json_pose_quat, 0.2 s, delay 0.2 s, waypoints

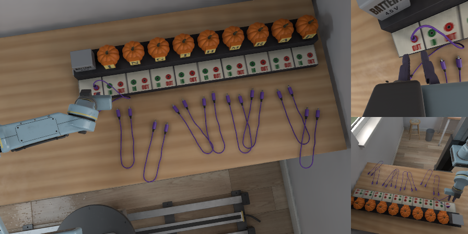R 620 -230 98, 54 2 -84, -12 -99 -11, 22. Base. Camera 330 -474 1200, 15 -3 -99, -17 -99 0
{"arm": {"position": [0.620, -0.230, 0.098], "rotation": [0.034, -0.957, 0.074, -0.279], "gripper": 0.022}, "base": [0.000, 0.000, 0.000]}

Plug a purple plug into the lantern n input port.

{"arm": {"position": [0.607, -0.213, 0.118], "rotation": [0.108, -0.962, 0.249, -0.035], "gripper": 0.038}}
